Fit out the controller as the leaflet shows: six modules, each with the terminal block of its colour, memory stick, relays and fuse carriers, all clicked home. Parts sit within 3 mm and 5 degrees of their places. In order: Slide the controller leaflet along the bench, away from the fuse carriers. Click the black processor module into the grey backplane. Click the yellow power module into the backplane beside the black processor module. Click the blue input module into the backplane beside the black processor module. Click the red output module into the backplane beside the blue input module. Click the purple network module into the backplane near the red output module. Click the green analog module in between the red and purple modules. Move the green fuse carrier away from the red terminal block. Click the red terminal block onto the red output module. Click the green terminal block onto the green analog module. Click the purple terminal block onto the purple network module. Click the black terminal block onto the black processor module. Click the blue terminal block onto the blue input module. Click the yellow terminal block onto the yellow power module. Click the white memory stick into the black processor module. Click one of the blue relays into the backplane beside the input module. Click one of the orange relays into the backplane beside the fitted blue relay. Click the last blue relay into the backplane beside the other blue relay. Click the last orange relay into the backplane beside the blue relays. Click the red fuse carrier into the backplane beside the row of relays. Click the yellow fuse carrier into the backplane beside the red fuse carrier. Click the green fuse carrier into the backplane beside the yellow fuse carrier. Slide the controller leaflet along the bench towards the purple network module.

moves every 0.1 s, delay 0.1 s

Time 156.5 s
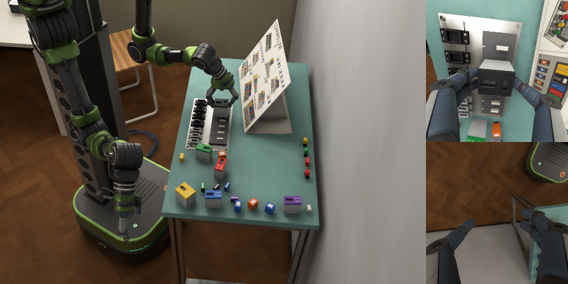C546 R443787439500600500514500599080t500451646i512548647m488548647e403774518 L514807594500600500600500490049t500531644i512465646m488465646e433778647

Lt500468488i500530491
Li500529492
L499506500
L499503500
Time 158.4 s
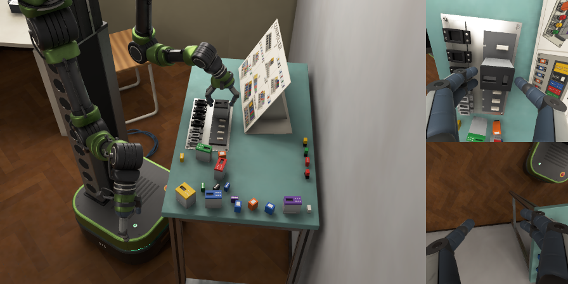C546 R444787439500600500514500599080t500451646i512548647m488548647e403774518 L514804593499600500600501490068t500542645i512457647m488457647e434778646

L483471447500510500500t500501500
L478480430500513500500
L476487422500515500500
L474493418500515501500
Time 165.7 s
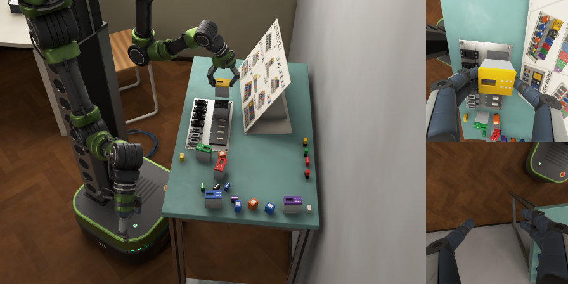C546 R444787439500600500514500599080t500451646i512548647m488548647e403774518 L515790606499600500600501490049t500532644i512466646m488466646e433778643

hold
hold
hold
L499500501
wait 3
L499502500
L499506500
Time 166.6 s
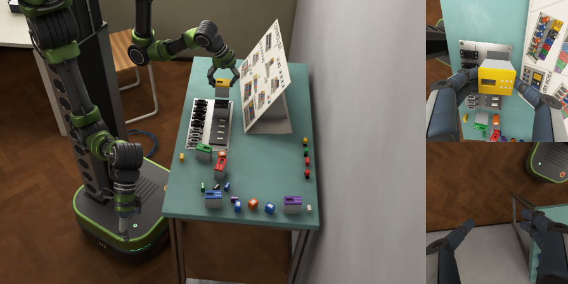C546 R444787439500600500514500599080t500451646i512548647m488548647e403774518 L515791606499600500600501491049t500532644i512466646m488466646e433778643

L499514500
L499521501
L499525501
L499526501
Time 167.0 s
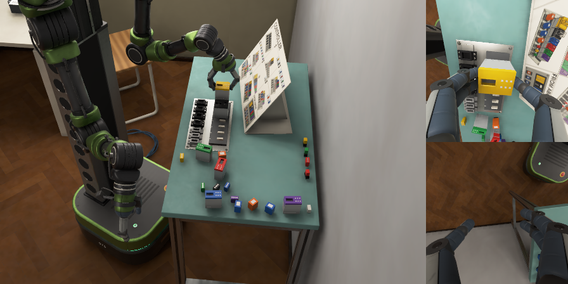C546 R444787439500600500514500599080t500451646i512548647m488548647e403774518 L515795606499600500600502490049t500532644i512466646m488466646e431778644

L499525500500500499500
L499524501
L499520501
L499516501
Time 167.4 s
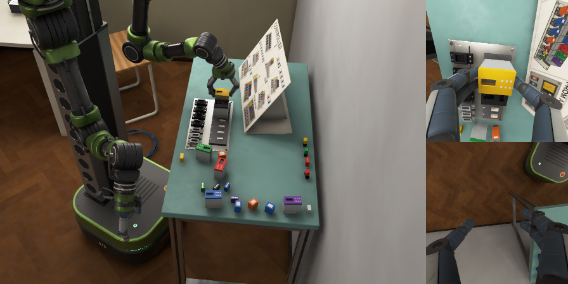C546 R444787439500600500514500599080t500451646i512548647m488548647e403774518 L515804606499600501600501490049t500532644i512466646m488466646e427777646

L499514501
L499514501
L499515501
L499515501
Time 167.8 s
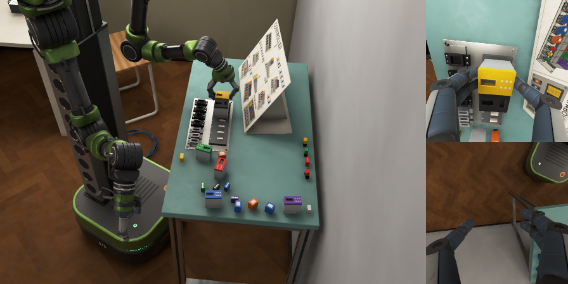C546 R443787439500600500514500599080t500451646i512548647m488548647e403774518 L515807606500600500600500490049t500532644i512466646m488466646e426776647

L499513501
L499511501
L499507501
L499503501
L499500501
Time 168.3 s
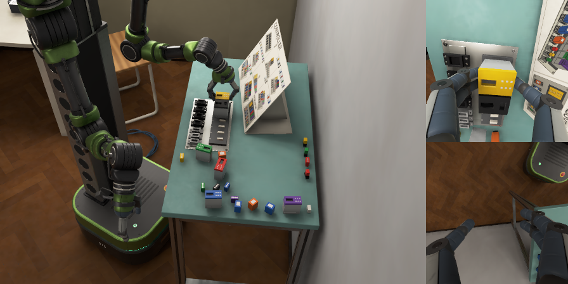C546 R443787439500600500514500599080t500451646i512548647m488548647e403774518 L515808606500600500600500490049t500532644i512466646m488466646e426776647

L499498501
L499497501
hold
L499498501
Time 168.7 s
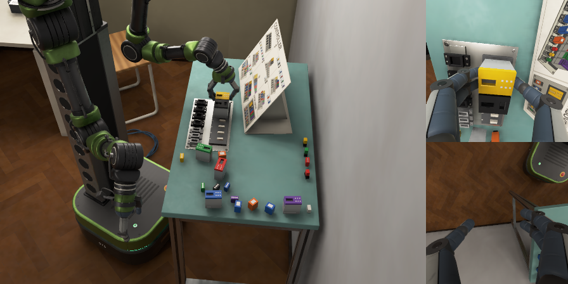C546 R444787439500600500514500599080t500451646i512548647m488548647e403774518 L515808606499600500600501490049t500532644i512466646m488466646e426776647

hold
hold
L499497501
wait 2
L499499501t500474492i500521495m500521495
L499500501t500491498i500507499m500507499
Lt500501500i500499500m500499500
L499499501t500502500i500498500m500498500
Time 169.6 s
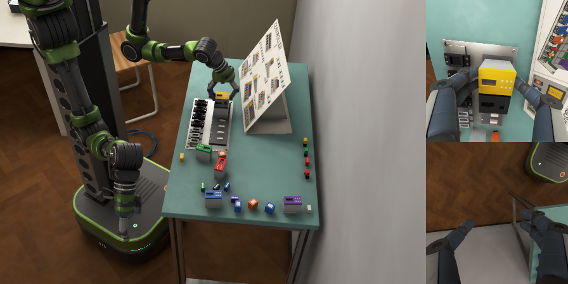C546 R444787439500600500514500599080t500451646i512548647m488548647e403774518 L515808606499600500600501490051t500533644i512465646m488465646e426776647

L499495501t500503500i500497500m500497500
L499489500t500503500i500496500m500496500
L499482495t500513500i500489500m500489500
L498478486t500512501m500491500
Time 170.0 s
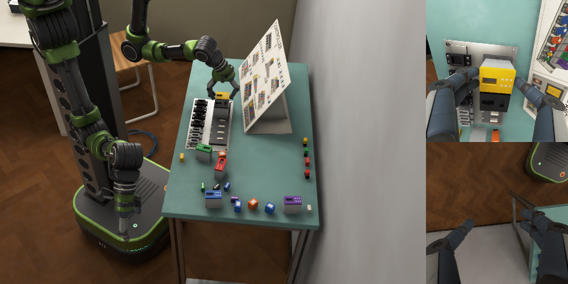C546 R444787439500600500514500599080t500451646i512548647m488548647e403774518 L515806606499600500600501490059t500538644i512462646m488462646e426776647

L497479466500499500500t500508501
L496482446
L495486428500498500500i500499500
L494490419
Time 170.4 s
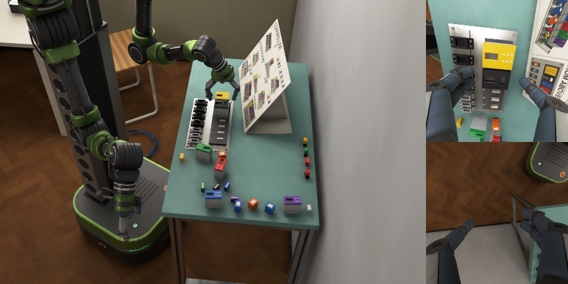C546 R444787439500600500514500599080t500451646i512548647m488548647e403774518 L514800594500600501600500491077t500548645i512453646m488454646e433778645

L493493416499497500500
L492495415
L492496415499497500500
L493497415
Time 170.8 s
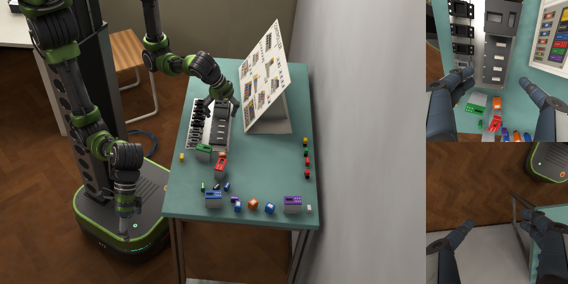C546 R444787439500600500514500599080t500451646i512548647m488548647e403774518 L512798567500600501600500494077t500548645i512453646m488454646e448779633

L493498415499498501500
L493499415499498500500
L493499415499498500500
L493500415499498500500
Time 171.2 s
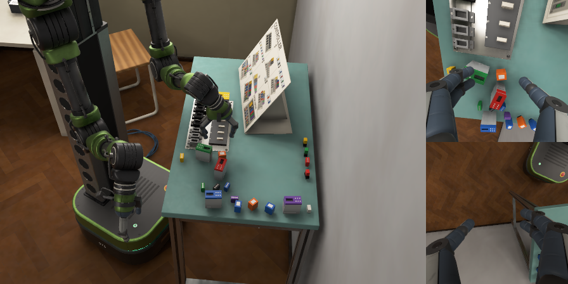C546 R444787439500600500514500599080t500451646i512548647m488548647e403774518 L510797538500600501600500497077t500548645i512453646m488454646e458776613

L493501415499498500500
L493502416499498500500
L494503417499498500500
L494504420498498500500
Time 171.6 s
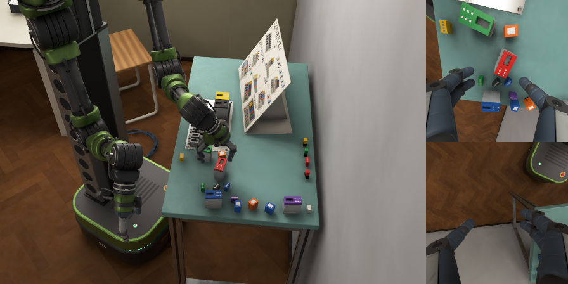C546 R444787439500600500514500599080t500451646i512548647m488548647e403774518 L508798510500600501600500499077t500548645i512453646m488454646e462766591

L495504430498498500500
L495505444
L497504463
L498504480
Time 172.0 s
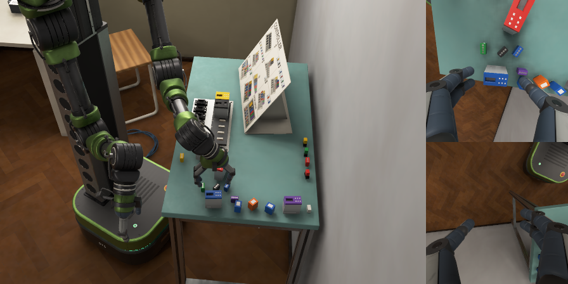C546 R444787439500600500514500599080t500451646i512548647m488548647e403774518 L506800487500600501600500501077t500548645i512453646m488454646e465751571

L500502492
L501501498499499500500
hold
hold
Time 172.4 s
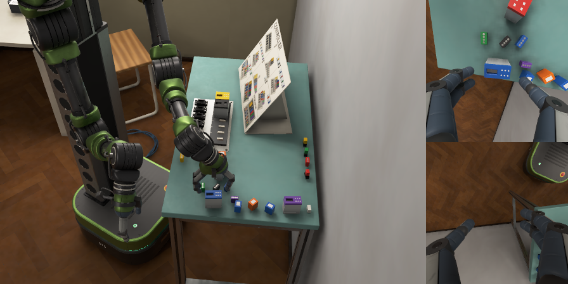C546 R444787439500600500514500599080t500451646i512548647m488548647e403774518 L505801483500600500600500502077t500548645i512453646m488454646e465746567

hold
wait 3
L500499503
hold
hold
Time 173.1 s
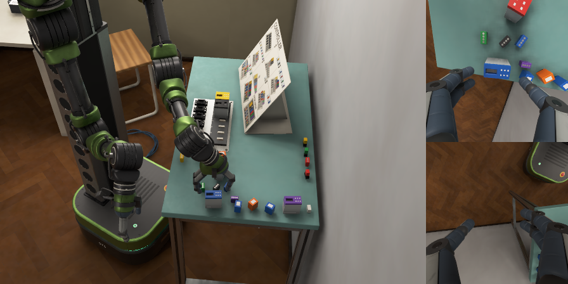C546 R444787439500600500514500599080t500451646i512548647m488548647e403774518 L506801483500600500600500502077t500548645i512453646m488454646e465746567

hold
L500506502t500496500i500505500m500505500
L500513502t500495500
L499521502t500495500i500505500m500506500
L499525502t500495500i500505500m500505500
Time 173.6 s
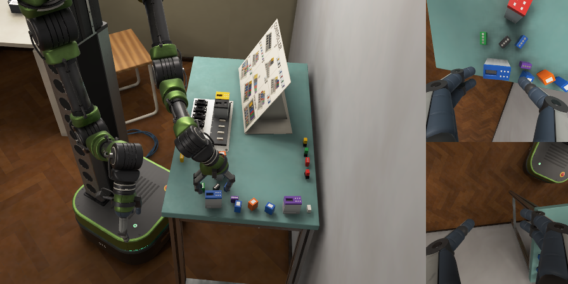C546 R444787439500600500514500599080t500451646i512548647m488548647e403774518 L506803483500600500600500502071t500545645i512456646m488457646e465746567

L499522502t500495500i500505500m500505500
L500517502t500495500i500505500m500505500
Lt500495500i500505500m500505500
Lt500495500i500505500m500505500
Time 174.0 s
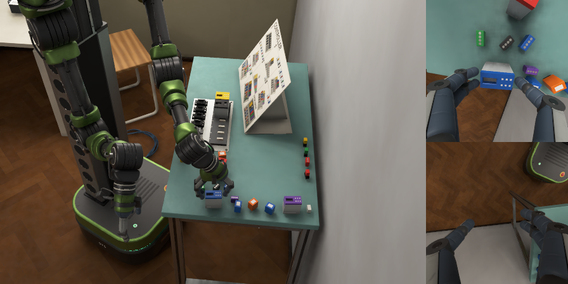C546 R444787439500600500514500599080t500451646i512548647m488548647e403774518 L506810484500600500600500502060t500539646i512462646m488463646e465746567

Lt500495500i500505500m500505500
Lt500499500i500505500m500499500
Lt500494499m500504500
Lt500480495i500514497m500515497
Lt500468489i500523494m500525494
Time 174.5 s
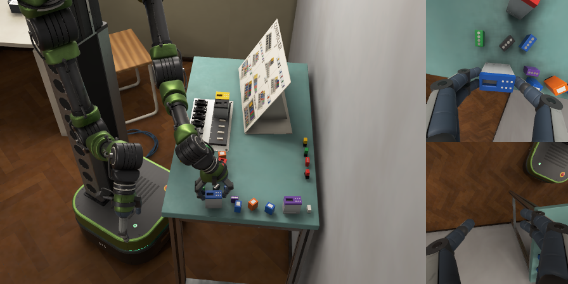C546 R444787439500600500514500599080t500451646i512548647m488548647e403774518 L506811484500600500600500502052t500535645i512466647m488466646e465746567

Lt500466487i500527492m500527492
L499499501t500466487i500528492m500529492
Lt500467488i500529492
hold
L499495502
L500488502
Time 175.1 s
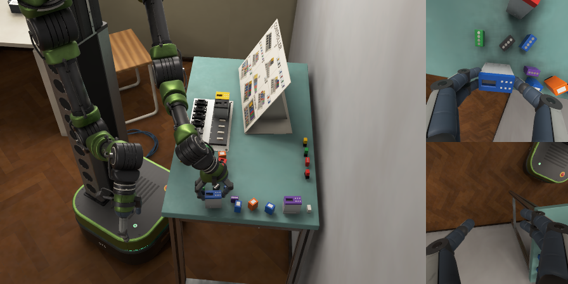C546 R444787439500600500514500599080t500451646i512548647m488548647e403774518 L506811484500600500600500502049t500532644i512466646m488466646e465746567

L500476506
L501463514500501499500
L501455527
L502453542500502500500
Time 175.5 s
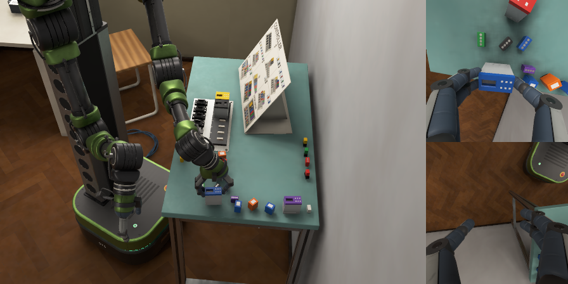C546 R444787439500600500514500599080t500451646i512548647m488548647e403774518 L506805485500600500600500502049t500532644i512466646m488466646e465748568

L503458556
L504466567501502501500
L505474574501502501500
L505480578501503501500
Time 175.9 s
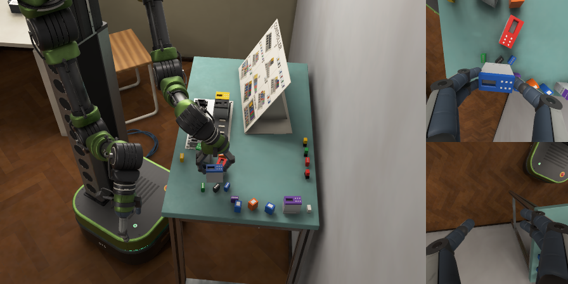C546 R444787439500600500514500599080t500451646i512548647m488548647e403774518 L507791500500600499600500500049t500532644i512466646m488466646e464759580

L505485581501503501500
L505490582501503501500
L505494583
L505497582501502501500
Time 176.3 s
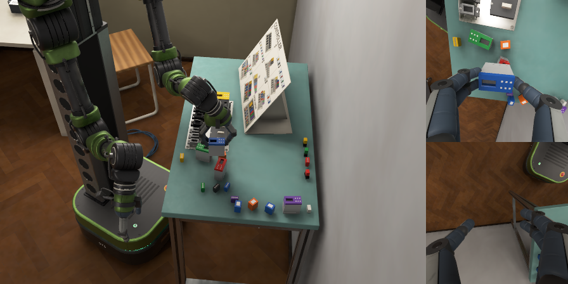C546 R444787439500600500514500599080t500451646i512548647m488548647e403774518 L509786525499600499600501497049t500532644i512466646m488466646e462769597

L505499582501503501500
L505502582
L505504582501503501500
L505507582500503500500
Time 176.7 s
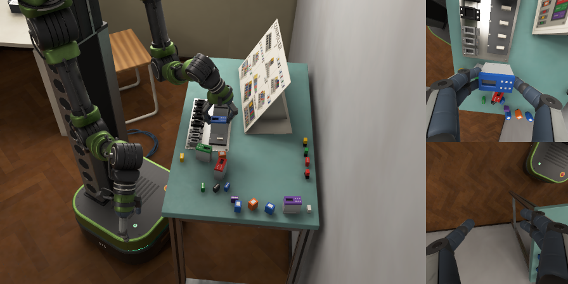C546 R444787439500600500514500599080t500451646i512548647m488548647e403774518 L511785551498600499600502494049t500532644i512466646m488466646e458776615

L505508576500503500500
L504509566
L502508549501501500500
L501507530501501500500
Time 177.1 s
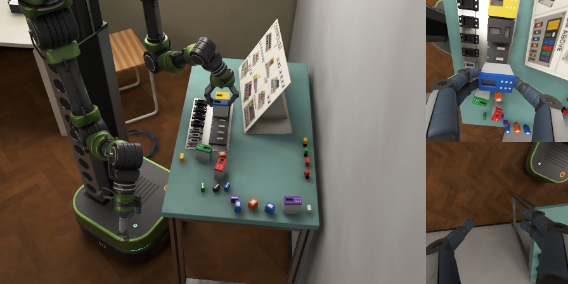C546 R444787439500600500514500599080t500451646i512548647m488548647e403774518 L513788576498600499600502491049t500532644i512466646m488466646e449779633

L500504515
L500502506
hold
L500500502
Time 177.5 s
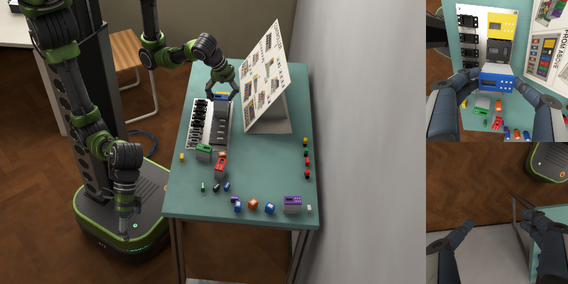C546 R444787439500600500514500599080t500451646i512548647m488548647e403774518 L513790584497600500599503490049t500532644i512466646m488466646e445779637

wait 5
L499499500
hold
L499500500
hold
hold
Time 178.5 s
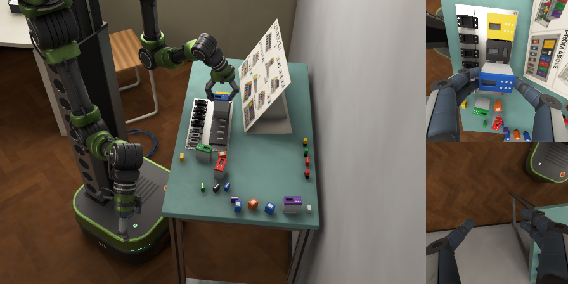C546 R444787439500600500514500599080t500451646i512548647m488548647e403774518 L513790584497600500599503490049t500532644i512466646m488466646e445779637

hold
L499502500
L499506500
L499514500
L499521501
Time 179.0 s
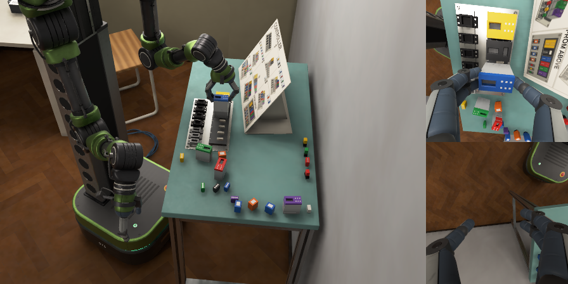C546 R444787439500600500514500599080t500451646i512548647m488548647e403774518 L513791584497600500599503490049t500532644i512466646m488466646e444779638

L499525501
L499526501
L499525501
L499524501
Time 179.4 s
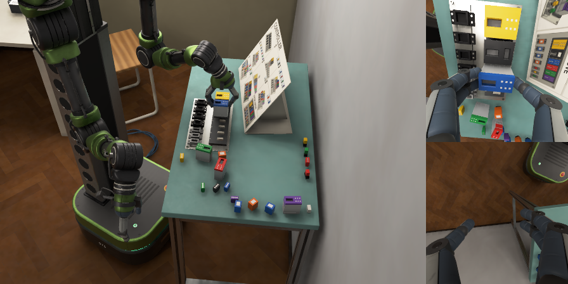C546 R444787439500600500514500599080t500451646i512548647m488548647e403774518 L513799584497600500599503490049t500532644i512466646m488466646e442779640

L499520501
L499516501
L500514501t500468489i500529491m500530491
L499513501
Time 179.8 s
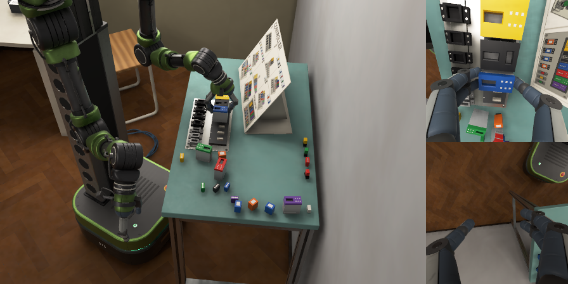C546 R444787439500600500514500599080t500451646i512548647m488548647e403774518 L513806584497600500599503490049t500532644i512466646m488466646e439779643

L499514501
L499515501
L500514501t500467487i500528492m500528492
hold
